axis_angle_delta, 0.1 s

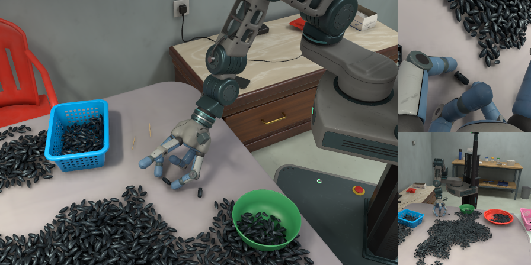R 492 371 718, 31 69 -65, 91 -41 0, 39, tips 0 -29 157, 124 0 138, 0 29 158, 24 0 101. Camera 207 971 1488, 23 -69 -68, -95 -32 0

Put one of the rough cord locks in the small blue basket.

position: -0.1 0.0 -0.5; gripper: 3.9; index: 0.0 0.0 0.0; middle: 0.0 0.0 0.0; ring: 0.0 0.0 -0.2
